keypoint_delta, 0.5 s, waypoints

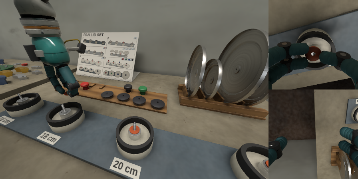R 463 -104 -32, -1 100 0, -95 -1 30, 80, tips 0 -49 145, 12 48 147, -12 48 147. L -190 147 242, 0 100 2, 80 1 -60, 14, tips 0 17 130, 12 -14 131, -12 -14 131. Base. Head 18 29. Camera 235, 0 48 88, 100 0 0

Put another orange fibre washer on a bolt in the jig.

R500501500505499499496499502t500500500i500501500m500501500 L483509471490500507511501489t500497498i500502499m500502499 B500500500 E499500
